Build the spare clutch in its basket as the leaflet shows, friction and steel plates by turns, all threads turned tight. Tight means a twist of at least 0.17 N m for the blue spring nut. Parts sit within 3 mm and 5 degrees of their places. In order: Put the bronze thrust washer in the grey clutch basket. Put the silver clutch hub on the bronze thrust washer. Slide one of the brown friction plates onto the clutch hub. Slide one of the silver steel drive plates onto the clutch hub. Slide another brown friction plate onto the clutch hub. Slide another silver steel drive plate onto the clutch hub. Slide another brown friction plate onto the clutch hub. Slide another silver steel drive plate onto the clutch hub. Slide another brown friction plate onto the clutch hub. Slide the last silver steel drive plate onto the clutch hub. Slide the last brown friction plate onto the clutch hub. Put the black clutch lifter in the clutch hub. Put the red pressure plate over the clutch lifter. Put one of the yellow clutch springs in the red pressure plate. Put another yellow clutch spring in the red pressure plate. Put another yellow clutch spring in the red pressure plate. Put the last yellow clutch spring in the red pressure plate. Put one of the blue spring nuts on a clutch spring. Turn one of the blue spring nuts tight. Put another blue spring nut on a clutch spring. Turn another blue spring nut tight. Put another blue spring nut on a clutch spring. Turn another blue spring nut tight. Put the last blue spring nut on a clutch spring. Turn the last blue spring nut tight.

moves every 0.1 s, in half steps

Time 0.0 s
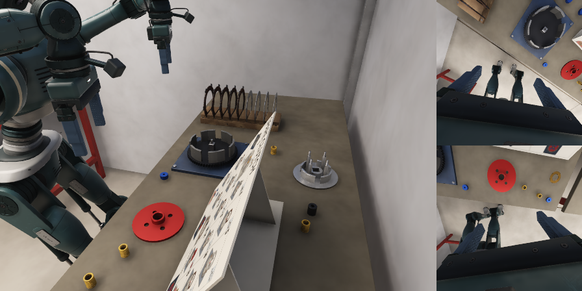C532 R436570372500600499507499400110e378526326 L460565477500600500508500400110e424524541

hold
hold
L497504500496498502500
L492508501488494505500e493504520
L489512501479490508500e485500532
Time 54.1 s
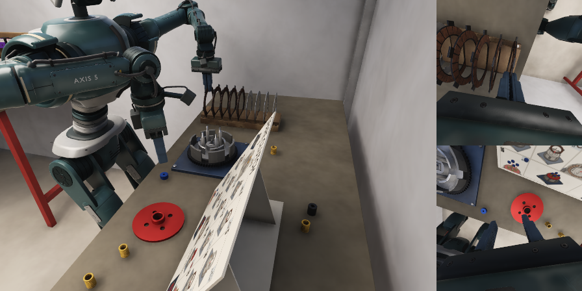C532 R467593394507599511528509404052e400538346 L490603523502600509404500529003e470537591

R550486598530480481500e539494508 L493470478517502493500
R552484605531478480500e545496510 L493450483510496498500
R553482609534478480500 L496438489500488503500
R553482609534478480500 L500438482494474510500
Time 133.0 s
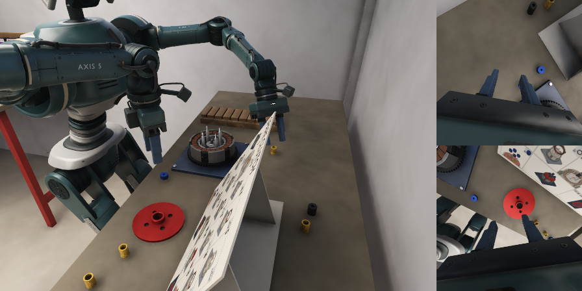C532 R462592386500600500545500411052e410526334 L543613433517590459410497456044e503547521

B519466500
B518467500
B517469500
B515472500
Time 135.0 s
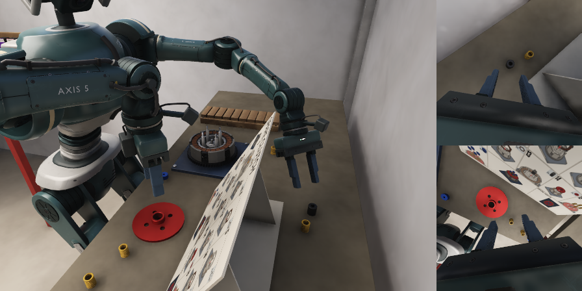C532 R467592361500600500545500411052e414526309 L557619389519584449407499464044e508558479

L517510459493504496500
L509504481
hold
L500500500
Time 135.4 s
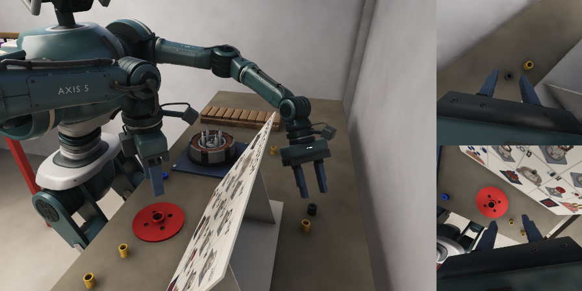C532 R467592361500600500545500411052e414526309 L559621383519582446406500466044e506561473

hold
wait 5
L499508499
L497520495
L497532495
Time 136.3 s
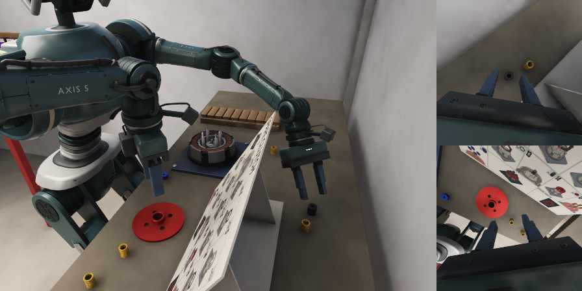C532 R467592361500600500545500411052e414526309 L559623383519582446406500466044e506562473

L498538496e494514489
L499532499
L499522499
L500512500
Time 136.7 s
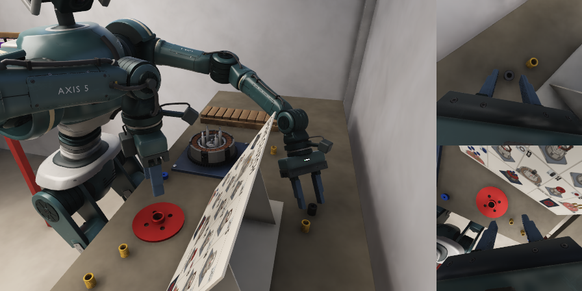C532 R467592361500600500545500411052e414526309 L558630382519582446406500466044e505565471

hold
hold
L500500500499500499460
L500500500500500500460
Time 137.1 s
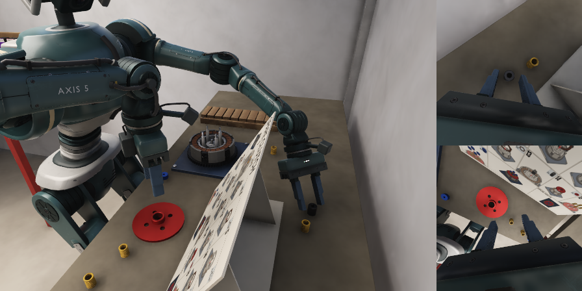C532 R467592361500600500545500411052e414526309 L558630382520582446406500466038e505566471

L500500500500500500460
L500500500500500500466
hold
hold
L500500500
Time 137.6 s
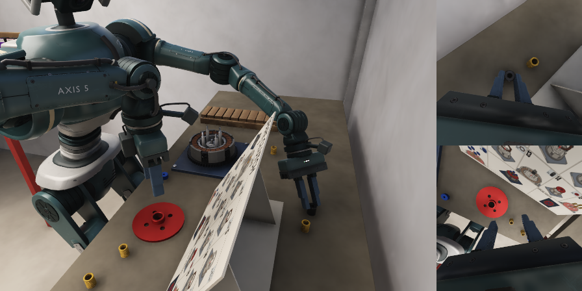C532 R467592361500600500545500411052e414526309 L558630382520582446406500466021e505566471

L500492500
L500480500
L500462503
L498450509
